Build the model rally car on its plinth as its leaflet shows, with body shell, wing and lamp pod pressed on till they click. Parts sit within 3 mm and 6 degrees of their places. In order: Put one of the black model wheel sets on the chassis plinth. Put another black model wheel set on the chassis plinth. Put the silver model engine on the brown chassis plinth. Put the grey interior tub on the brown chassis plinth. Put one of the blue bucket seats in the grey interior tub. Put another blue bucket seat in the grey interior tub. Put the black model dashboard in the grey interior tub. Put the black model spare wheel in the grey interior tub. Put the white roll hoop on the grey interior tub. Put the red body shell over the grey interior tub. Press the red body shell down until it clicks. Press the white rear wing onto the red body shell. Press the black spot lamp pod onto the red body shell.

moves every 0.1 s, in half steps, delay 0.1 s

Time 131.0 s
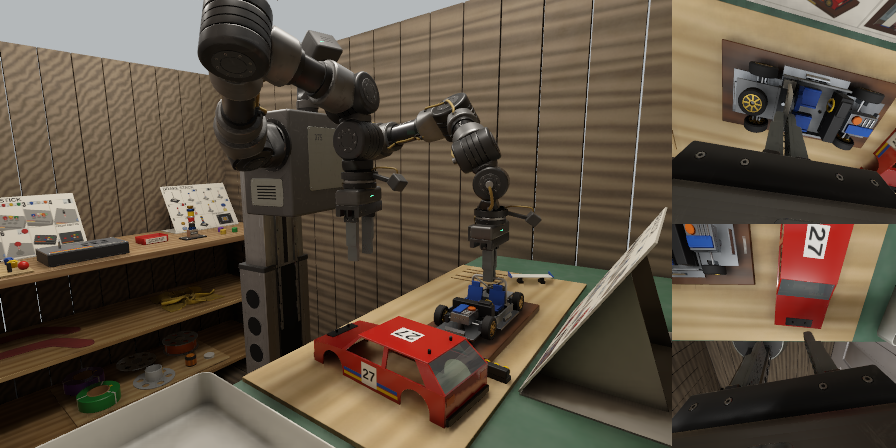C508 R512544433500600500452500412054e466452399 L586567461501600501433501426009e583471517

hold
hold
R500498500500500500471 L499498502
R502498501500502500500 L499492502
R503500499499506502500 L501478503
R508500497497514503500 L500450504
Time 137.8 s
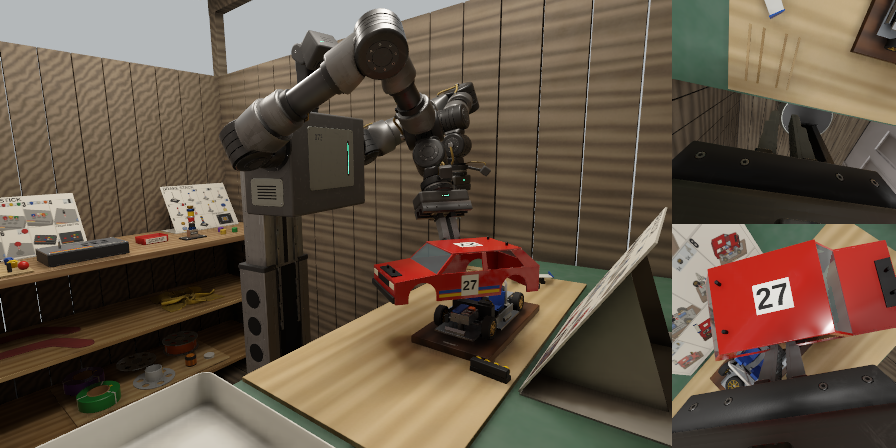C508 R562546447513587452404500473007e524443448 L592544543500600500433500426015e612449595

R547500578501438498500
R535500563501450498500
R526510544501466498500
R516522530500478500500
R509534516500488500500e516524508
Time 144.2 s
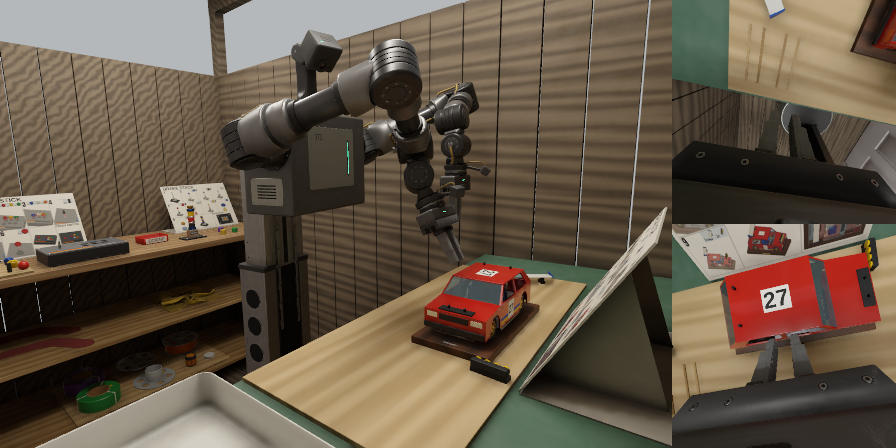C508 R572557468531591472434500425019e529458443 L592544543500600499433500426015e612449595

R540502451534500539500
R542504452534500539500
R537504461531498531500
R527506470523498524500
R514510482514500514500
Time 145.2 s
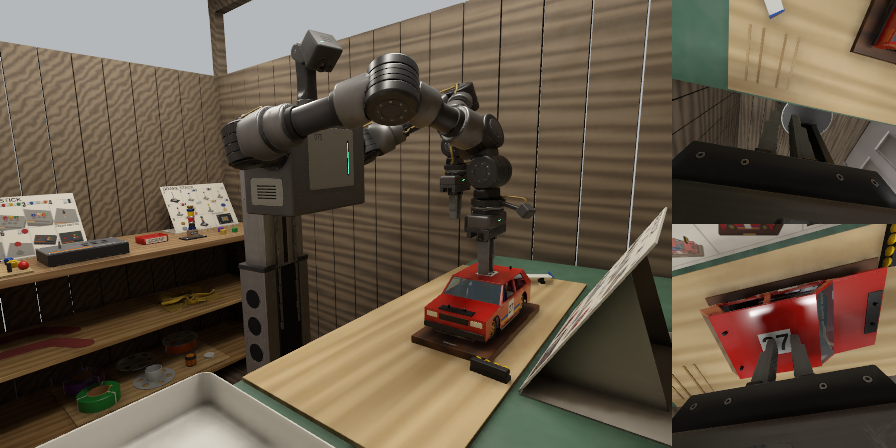C508 R582561456500600500434500424019e528466438 L592544543500600500433500426015e612449595

R500520500
R500526500
hold
R500526500
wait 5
R500520500 L506502496502498501530
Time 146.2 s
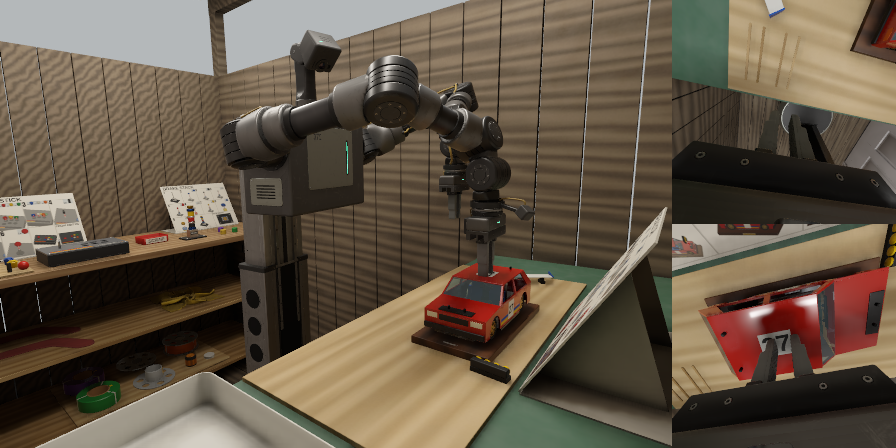C508 R582562456500600500434500425019e529467438 L591544544500600499433500426015e612449595

R500508500e498496499 L510502495
R498482499e494478500 L523504490500492500500
R493450497 L538508485500486500500
R480422492 L560522478500478500500
R461416489 L582540472500472500500
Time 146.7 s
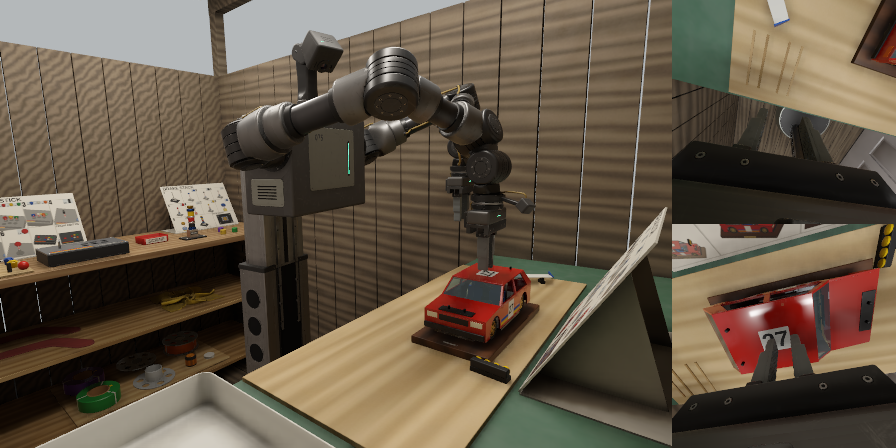C508 R581556456500600500434500425019e527464437 L597545541500600500438500421045e612450595

R431434478 L608562460500462500500
R407456468 L628580451500456500500e520560454
R380478455 L638594449501452498500e518568438
R362492453 L631594450499454497500e514572432
R350498450 L613592458499462497500e511582440
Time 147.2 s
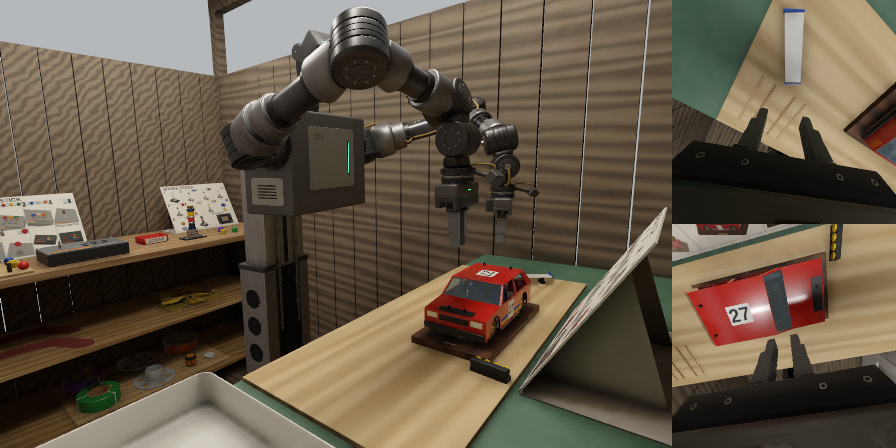C508 R557544448500600500434500425019e507451419 L629565530499600501472500404045e617466583

R349500452e380488421 L588582468499470497500e508584447
R353500453e377494430 L555566481499480497500
R358500456e375498441 L532546489499488497500
R377500463e391504455 L516524493
R398502469e406506466 L505510498499498497500
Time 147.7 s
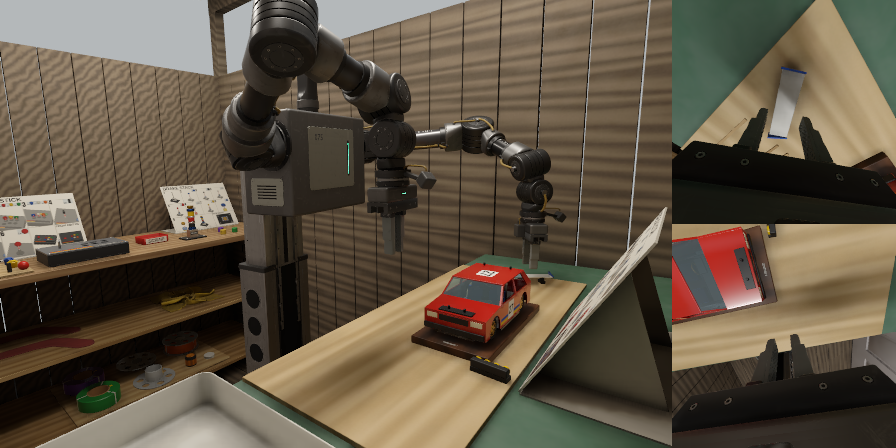C508 R526544437501600500435500424019e483450405 L642579526499600500487500401045e618479574

R429502479e433504478
R456502485
R479500494
R491500496
hold
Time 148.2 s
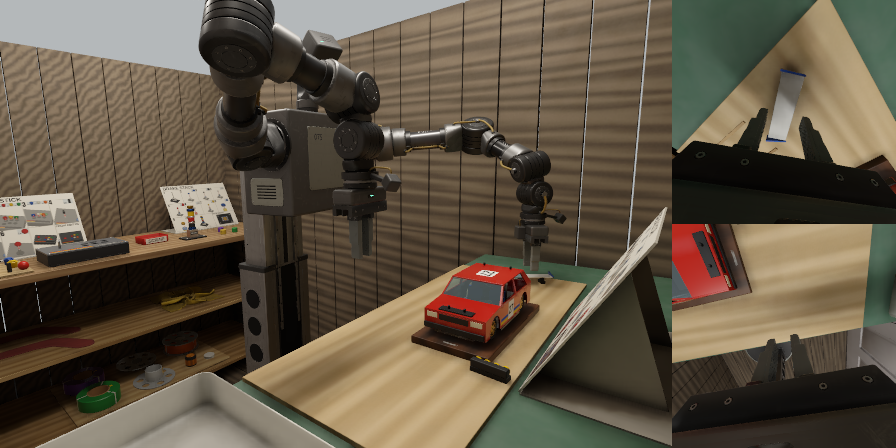C508 R512544433500600500434500424019e467451400 L642580525500600500488500401045e618480574

hold
hold
hold
L500502500
L500508500
L500518500
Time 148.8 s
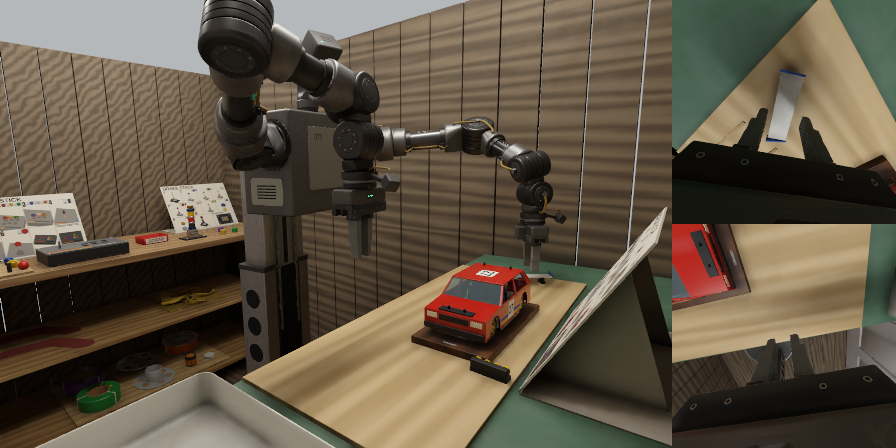C508 R512544433500600500434500424019e467451399 L642580525500600500488500401045e618480574

L500530500
L500536500
L499536502
L500526500
L499514502
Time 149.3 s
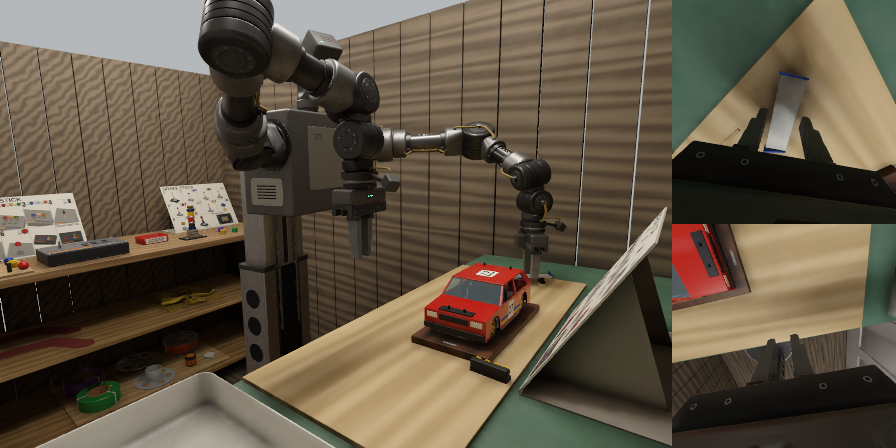C508 R512544433500600500434500424019e467451399 L643587526500600500488500401045e618486572

L500504500
hold
hold
L500500500500500500460
L500500500500500500460
L500500500500500500460
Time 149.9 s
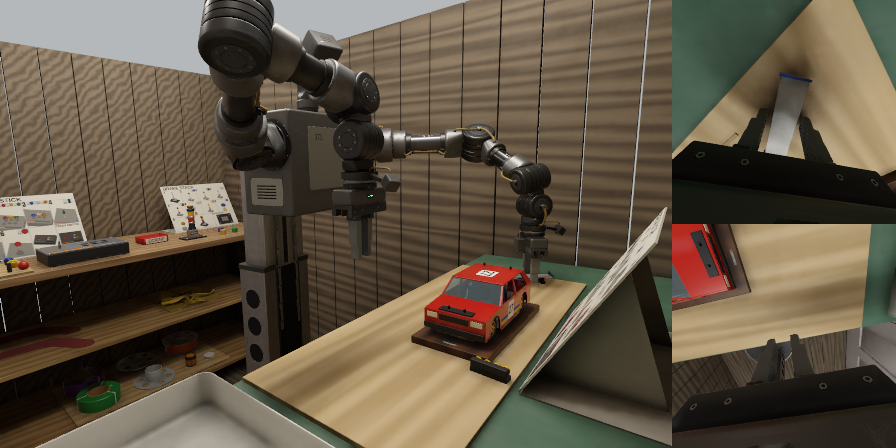C508 R512544433500600500434500424019e467451399 L643588526500600500488500401045e618486572

L500500500500500500462
hold
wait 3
L498492499
L498482499
L497466497
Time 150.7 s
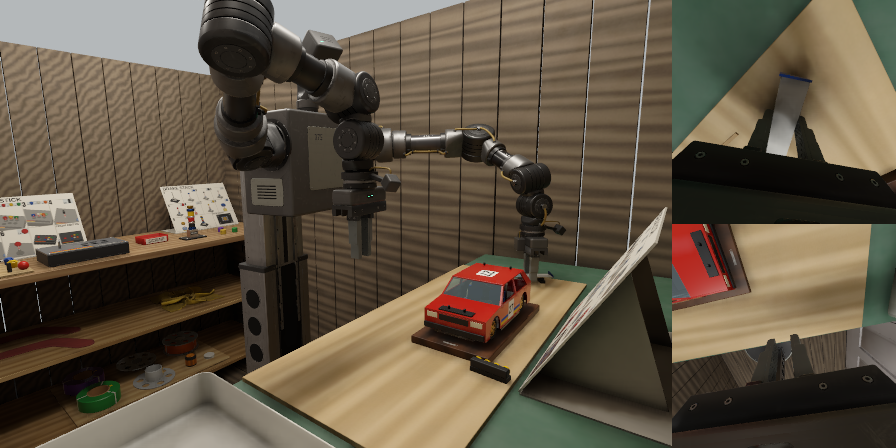C508 R512544433500600500434500424019e467451399 L642588525500600500488500401031e618486572

L492454493500502500500
L483436483500506500500
L472422468500510500500
L455412450502516501500
L440410434502522501500
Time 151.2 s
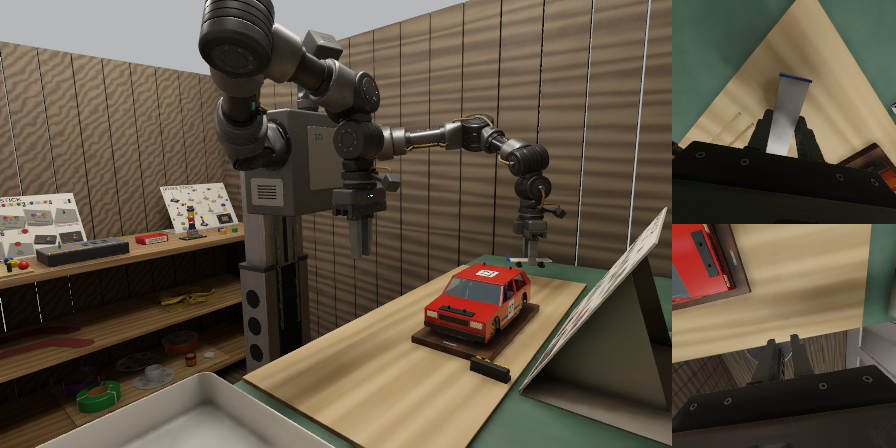C508 R512544433500600500434500424019e467451399 L637571520500600500482500402031e617475571

L428418420500526500500e476440446
L421434411500528500500
L412450401500532500500
L406462395501534503500
L404476389500536500500
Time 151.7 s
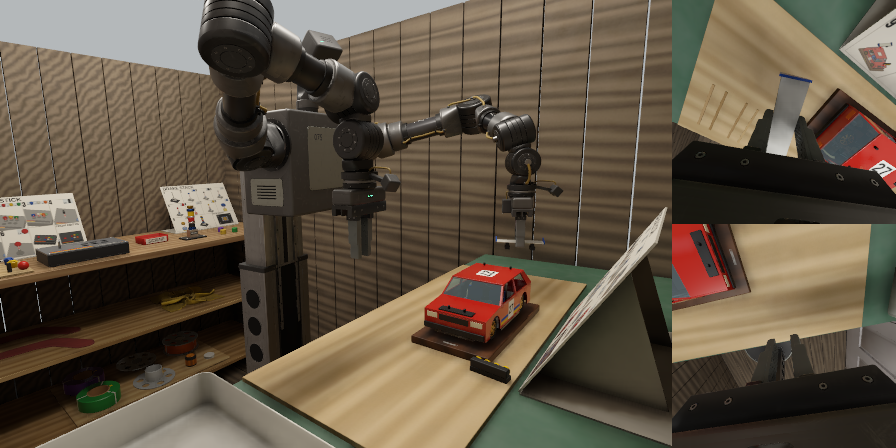C508 R512544433500600500434500425019e467451399 L617555497500600500458500409031e610464554

L407488393500534500500
L417496405500530500500
L428498420499526502500
L446500440499520502500e457496445
L461502457498514499500
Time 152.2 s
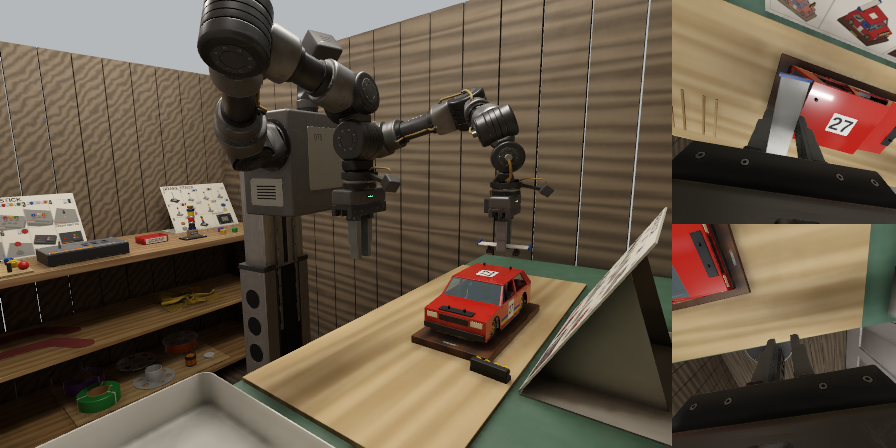C508 R512544433500600500434500424019e467451399 L598554475500600500437500423031e597464533

L476508473498508499500
L485514483500506500500
L495514492500504500500
L499512497
L500510500
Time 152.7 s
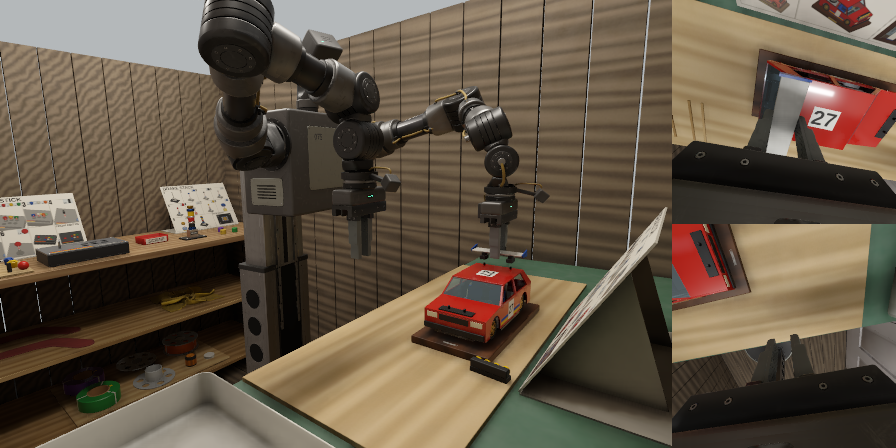C508 R512544433500600500434500424019e467451399 L595556471500600500433500426031e594465529

L499508502
hold
L500502500
hold
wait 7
L501502503498500499500
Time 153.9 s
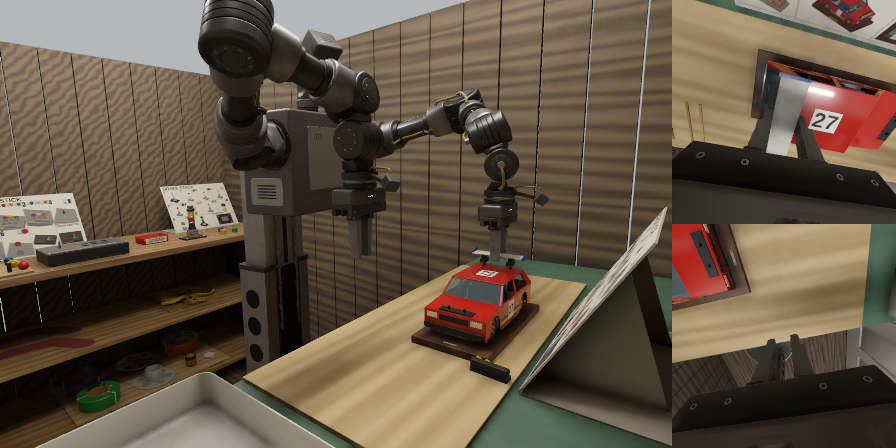C508 R512544433500600500434500424019e467451399 L595558471500600500433500426031e594466529

hold
L501504503
L502506501
L502508501
L500510500
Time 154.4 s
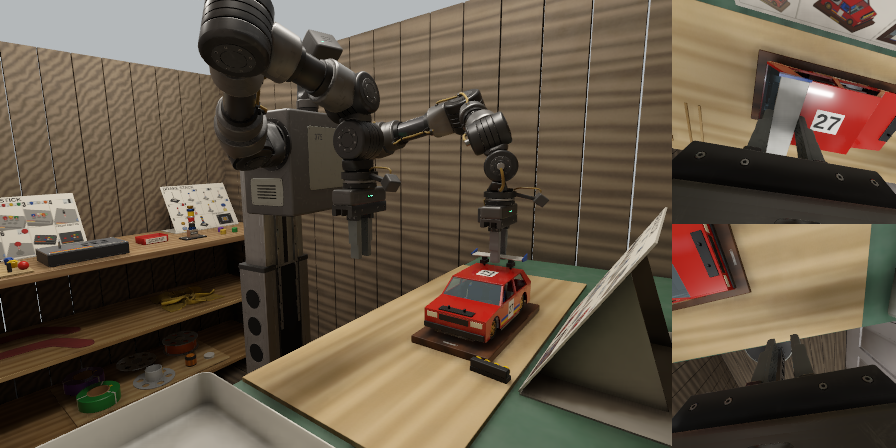C508 R512544433500600500434500424019e467451399 L595559471500600499433500426031e595467529

L500510500
L500512500
L500512500
L500516500
L500520500
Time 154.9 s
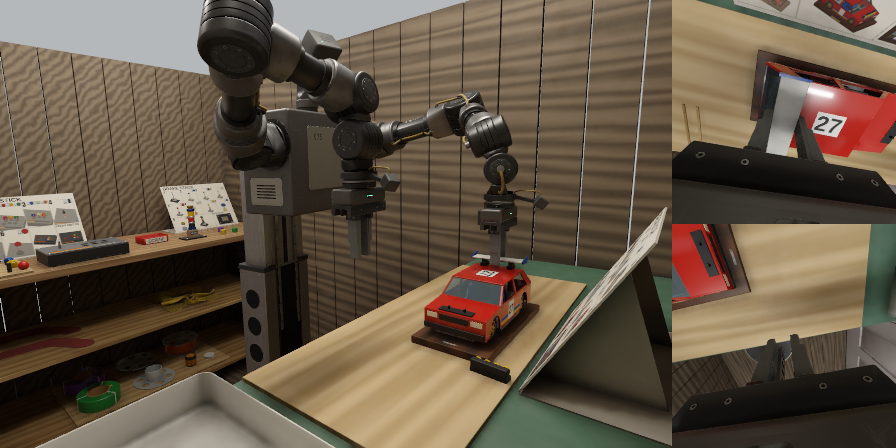C508 R512544433500600500434500424019e467450399 L595560471501600499433499426031e595468529

L500522500
hold
L501502498
hold
hold
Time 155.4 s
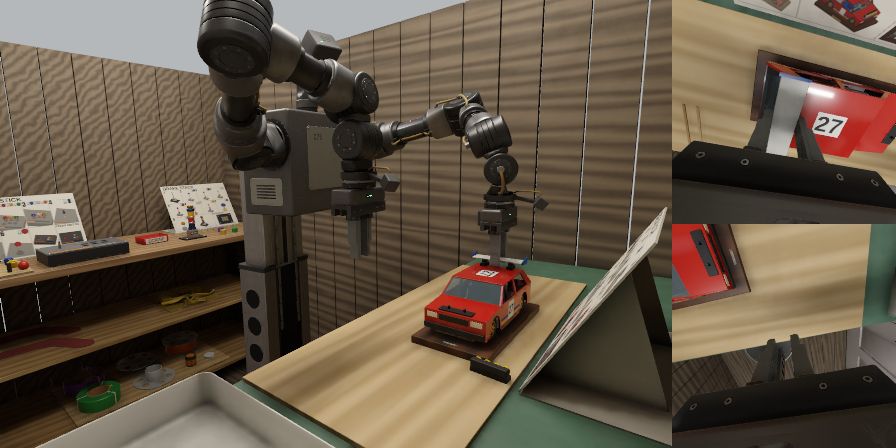C508 R512544433500600500434500424019e467451399 L595560471500600499433500426031e594468529

hold
hold
hold
L500500500
L500498500
hold
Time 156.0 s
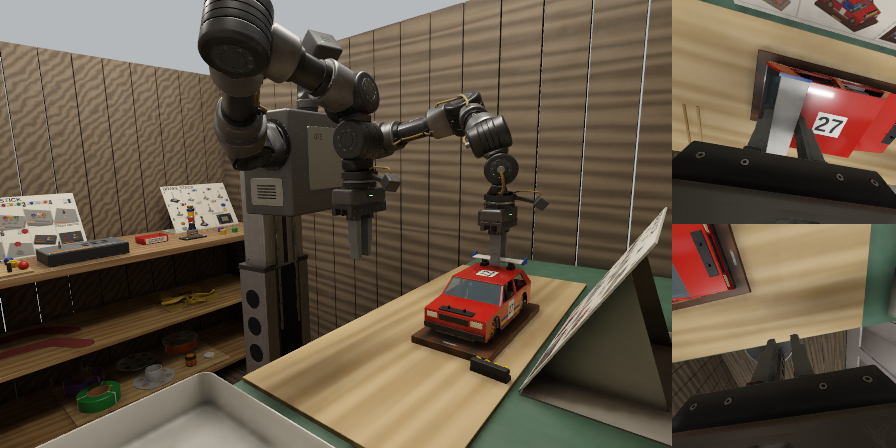C508 R512544433500600500434500424019e467451399 L595560471500600499433500426031e595468529

hold
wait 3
L500498500500500500511
hold
hold
hold
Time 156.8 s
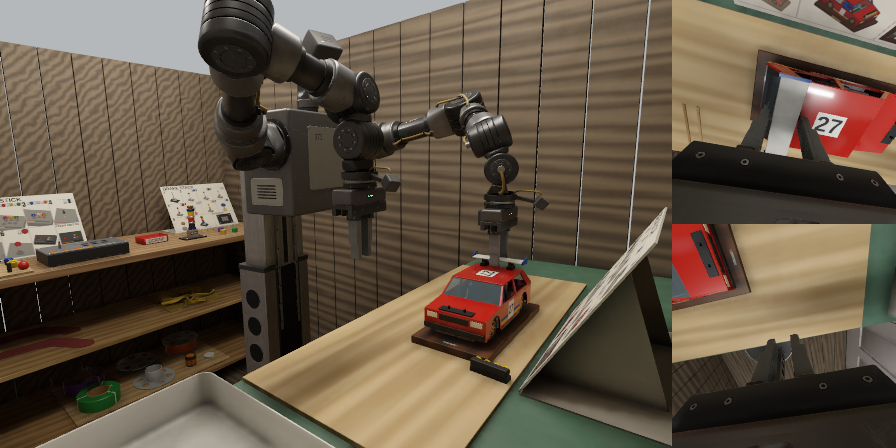C508 R512544433500600500434500425019e467450399 L595560471500600499433500426042e594468529

R500500500500500500540 L500496500
R503500499500498500540 L500490500
R508500495501492498540 L499472502
R519500490503484497538 L498446506
R536500480505472493500 L499430514
R553500469506458490500 L497432529
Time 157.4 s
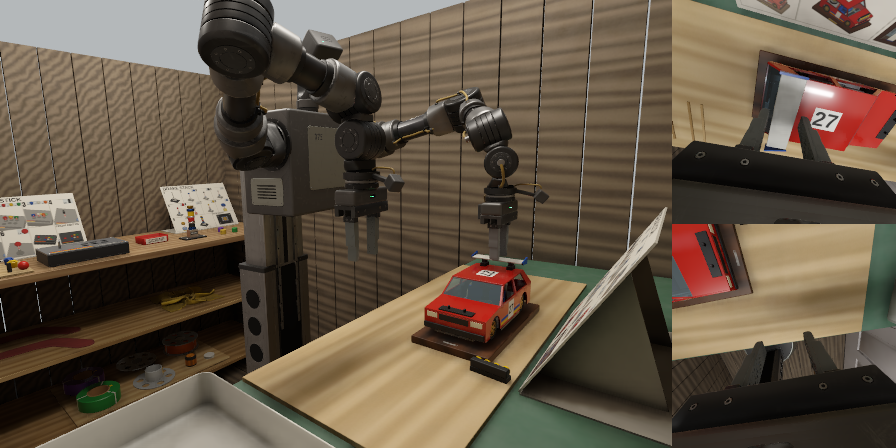C508 R514544431501600502440502420068e466452399 L595553472501600499433500426042e595461531

R570506459508442484500 L496452554
R586516450510428480500e509526493 L494474586
R597536443508420475500 L494490616
R605556440505416472500 L493498639
R603576439502416468500 L492502652e553486624
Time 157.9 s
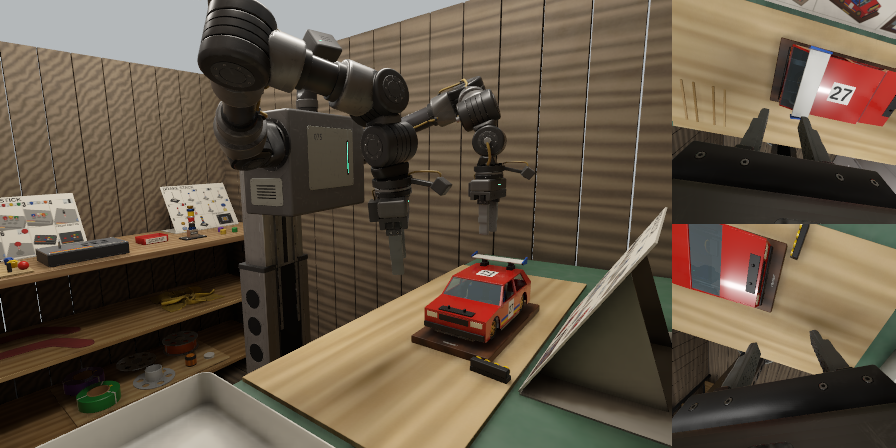C508 R531547421511599512486513402070e468457397 L593544487501600499433500426042e602455545

R603588439500418466500 L489502655
R597594439499424465500 L487500654
R588594446496432466500 L488500646
R571586457496444473500 L490500629504500501500
R550576470495460479500e543566510 L492502604
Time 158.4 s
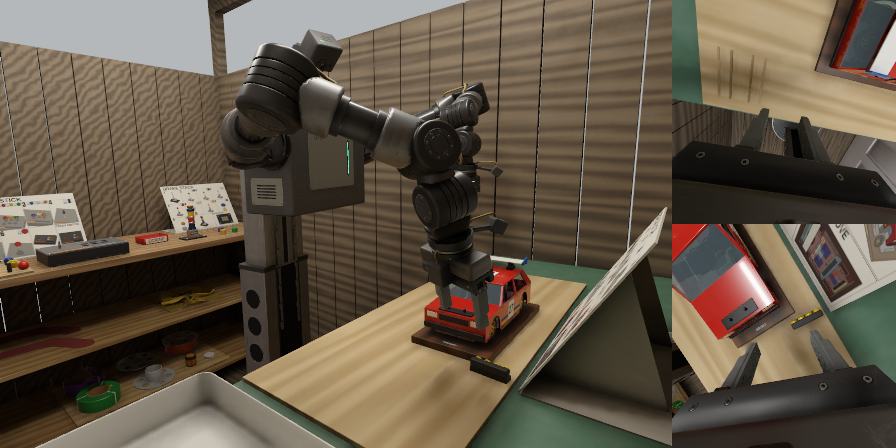C508 R556568407525594525553509415070e482474398 L591544523501600498433500426042e613453577

R531556482497476486500e527554508 L493500572
R514536491 L495502541
R506516496500496496500 L497500518
hold
hold
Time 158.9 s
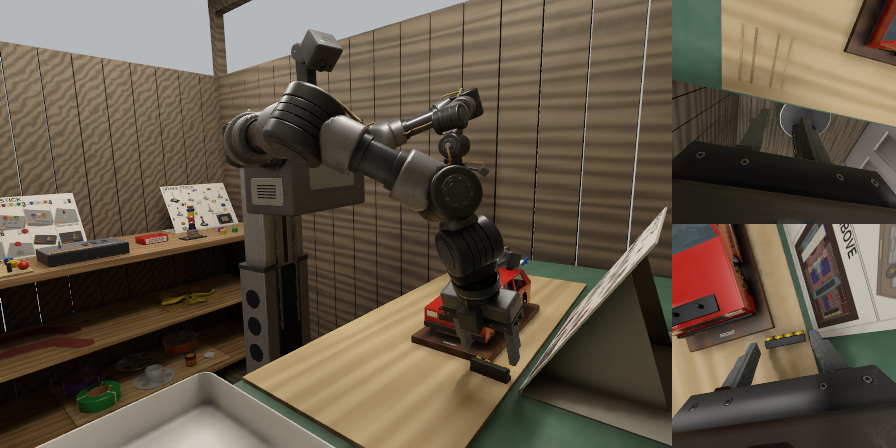C508 R563580402529591529569501428070e489485400 L590544540501600500433500426042e614454591

L499500502
hold
hold
hold
R500500500496500505500
R499500502490502509500
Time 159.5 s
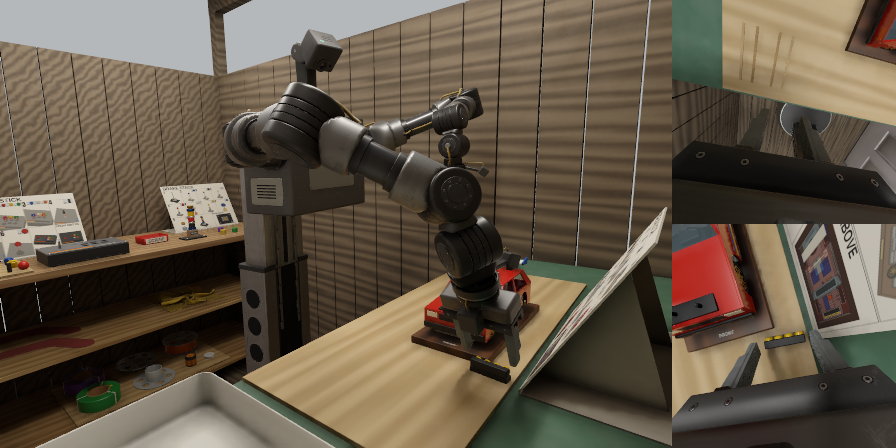C508 R563580402529591528569500428070e489485400 L590544540500600500433500426042e614454591

R501502503483502517500
R500506504479502522500e546492524
R501514503482502519500
R497524501489502513500
R498532499
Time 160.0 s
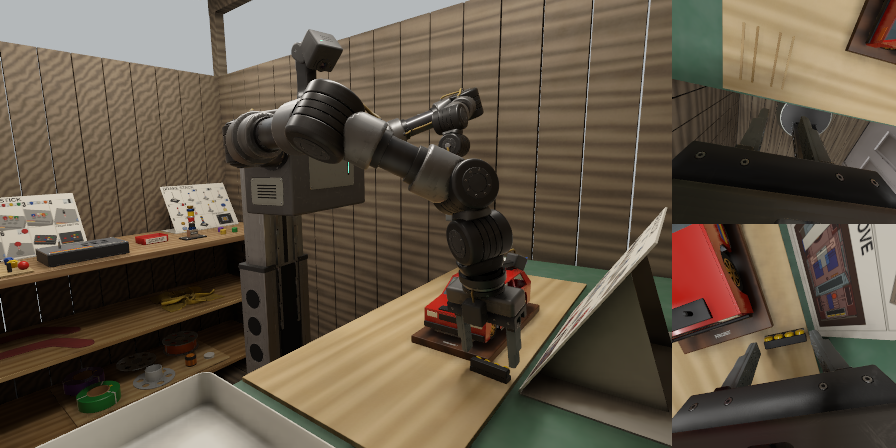C508 R563583403516598515568500427070e498484404 L590544540500600500433500426042e614454591

R498536499
R498528499
R500514500
R502504501
hold
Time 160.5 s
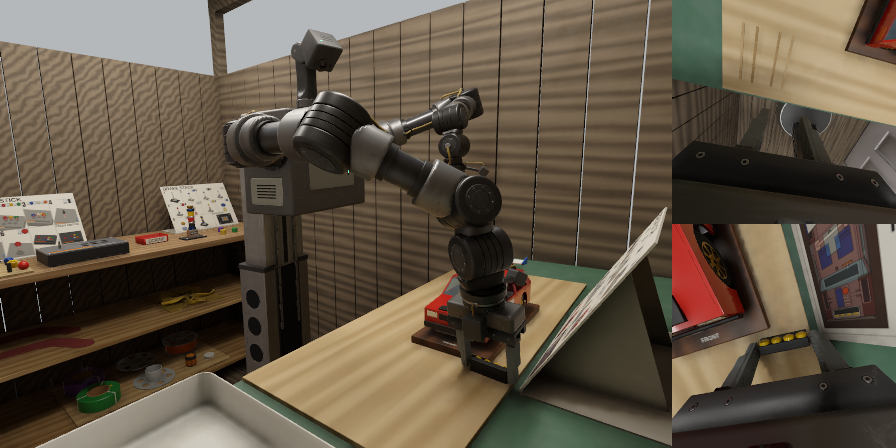C508 R563588403515598514568500427070e500487405 L590544540500600500433500426042e614454591

hold
R498500499500500500460
R498500499500500500460
R500500500500500500460
R500500500500500500490
R500500500500500500490
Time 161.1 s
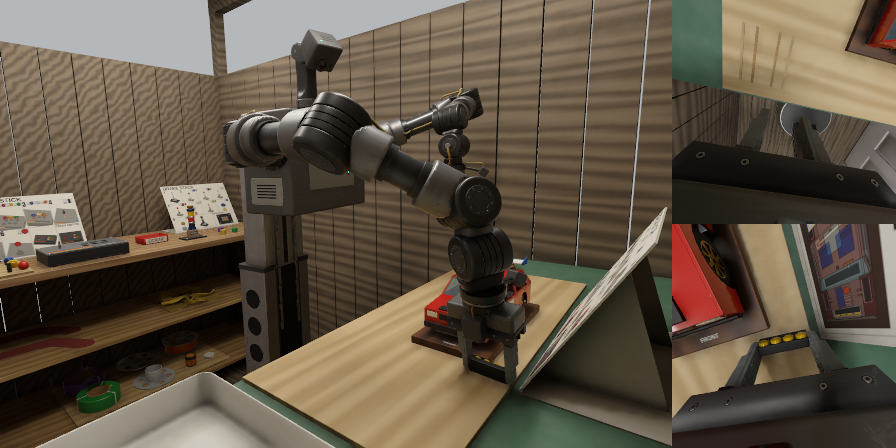C508 R563588403515598514568500427063e500488406 L590544540500600500433500426042e614454591

R500500500500500500490
hold
L500500500
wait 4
R500492500
R499482502
R499464502500502500500
R499450502501508503500
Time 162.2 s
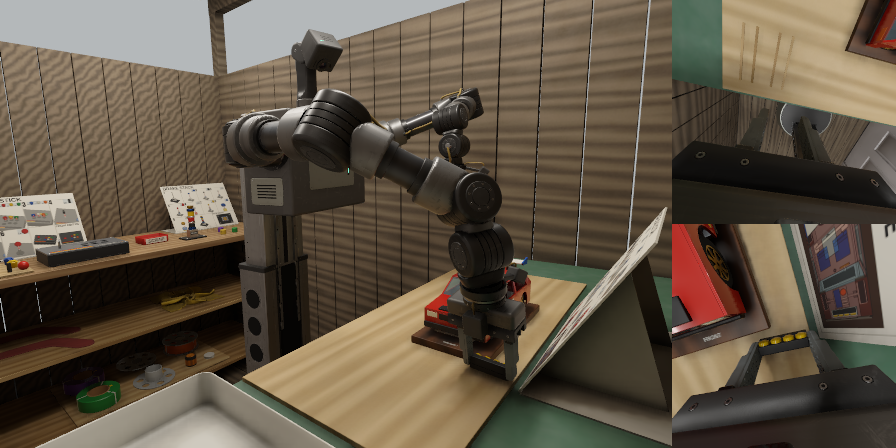C508 R563586403515598514568500427063e499487405 L590544540500600500433500426042e614454591

R499432504500516504500
R499422508502526507500
R497424514503540510500
R497432518502554511500
R496450522501566513500
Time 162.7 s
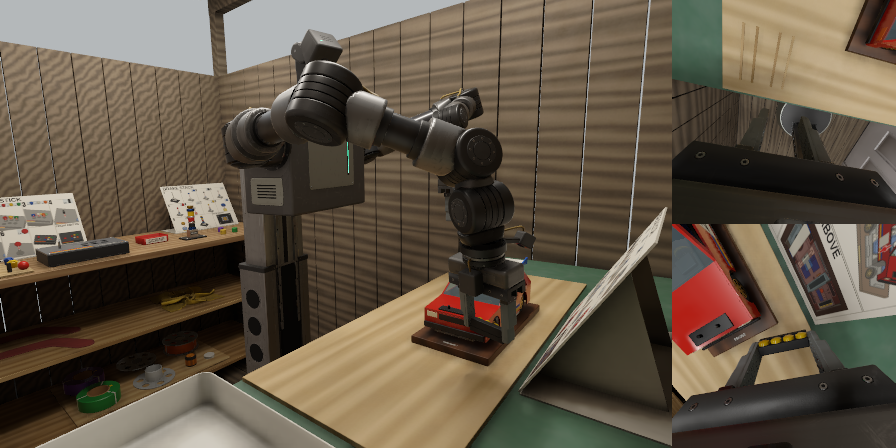C508 R563570405513598512550504413063e497477404 L590544540500600500433500426042e614454591

R497462525501574515500
R496480526501582515500
R495490528501588515500
R494500528499588514500
R495500528497590514500e522496515
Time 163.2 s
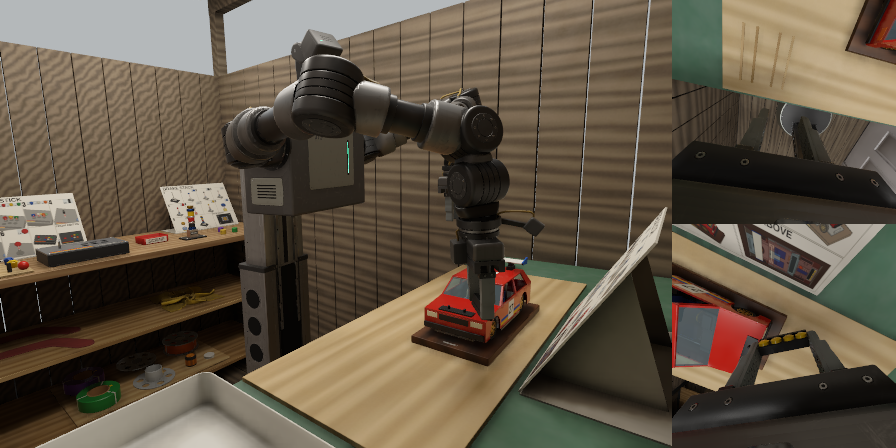C508 R562563411507600505484506401063e498474406 L590544540500600500433500426042e614454591

R495500528496590511500e525490518
R495498530494590510500e526482521
R495498528493590508500e526486521
R494500528491590507500e527482524
R494500528489590506500e525484523
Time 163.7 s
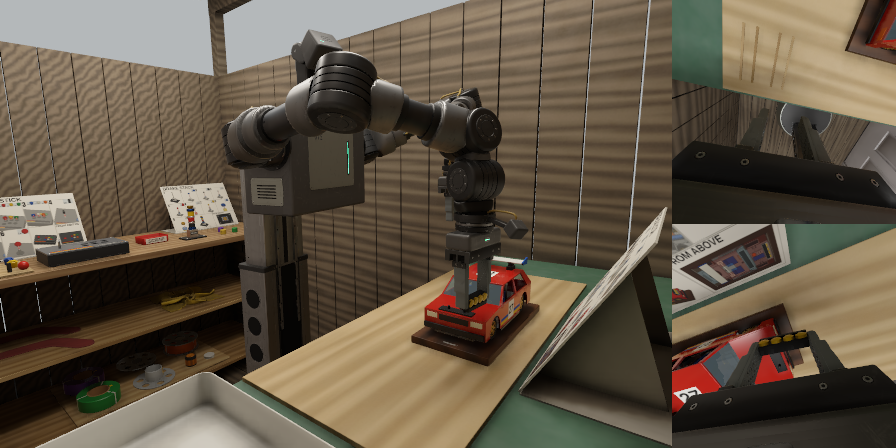C508 R560563418499600497416497446063e505471411 L590544540500600500433500426042e614454591

R494500528489590506500e530486527
R495498528488590504500e530482529
R495500528487588501500e528484528
R495500528485586501500e528488528
R494500526485582501500e528492528
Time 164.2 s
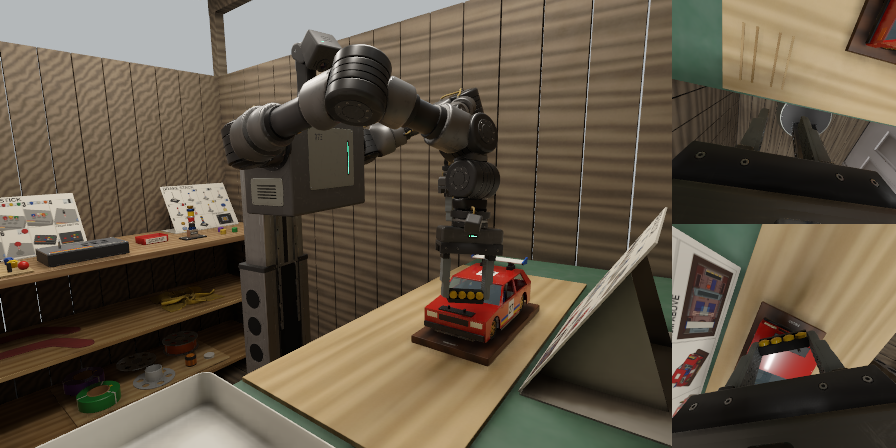C508 R559563425492599491401493512063e511468416 L590544540500600500433500426042e614454591

R496498522486572499500e523494524
R497500518486560497500e522488526
R497506514490546498500e516494519
R498514510494532500500e514502514
R497516507496520499500e510514506
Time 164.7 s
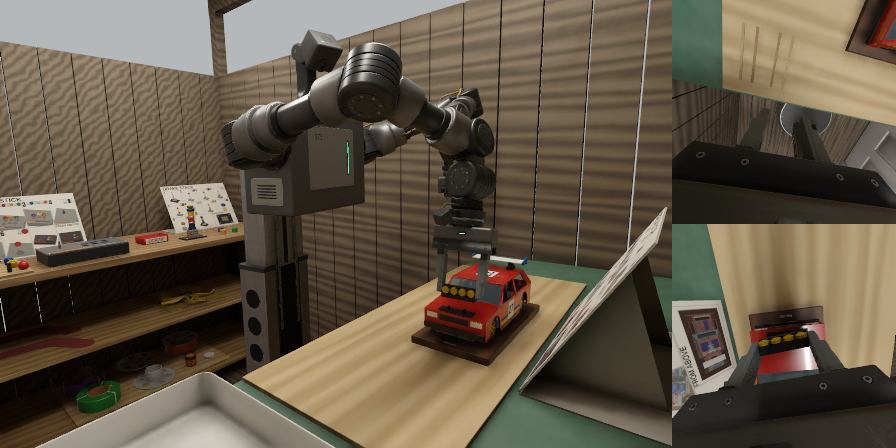C508 R558564429486598485422499563063e517467423 L590544540500600500433500426042e614454591

R499514504496512499500
R499512502
R500512500500502500500
hold
hold
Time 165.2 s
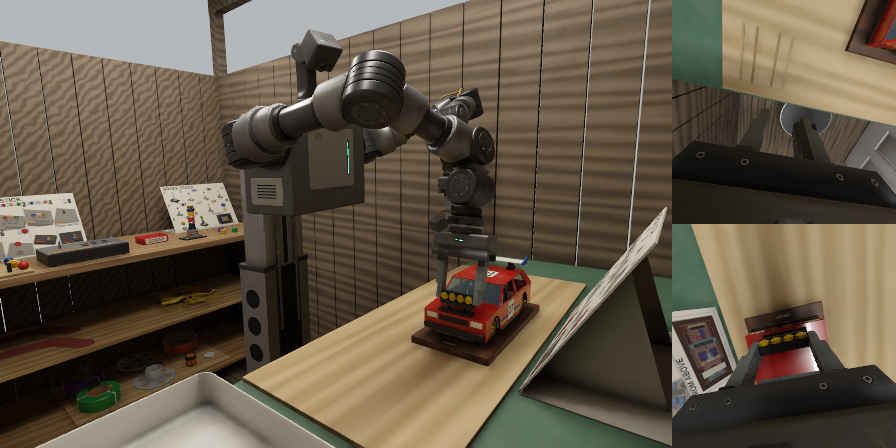C508 R558567430486598485426500567063e518469423 L590544540500600500433500426042e614454591

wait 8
R497502501
R497504501500502500500
R497504501
R500506500
R500508500
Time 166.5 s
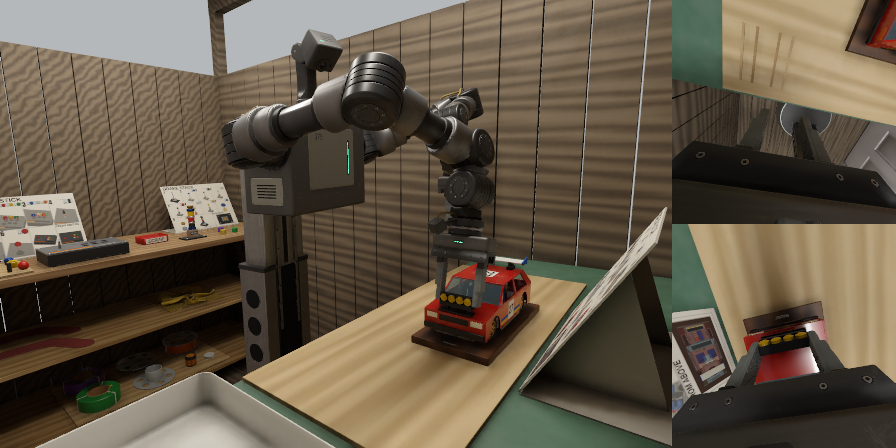C508 R558568430486598485426500567063e518470423 L590544540500600500433500426042e614454591

R500510500
R500510500
R500510500
R500512500
R500516500
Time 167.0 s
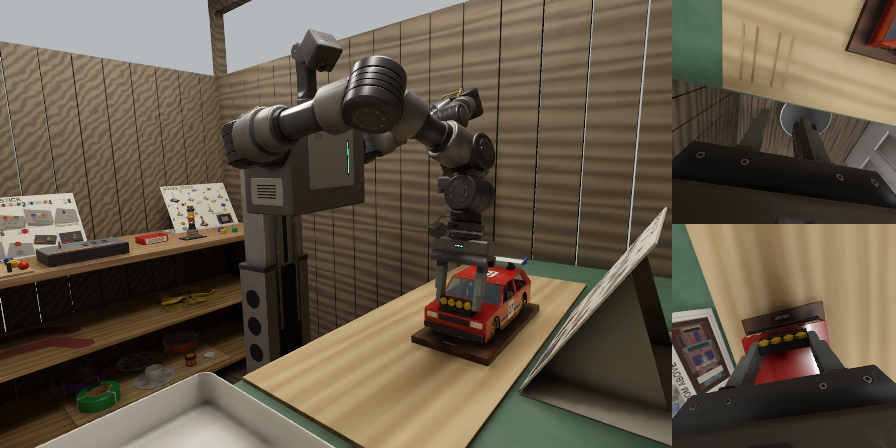C508 R558570430486598485426500568063e518471423 L590544540500600500433500426042e614454591

R498520499
R498522499
hold
R500502500500500500500
hold
hold
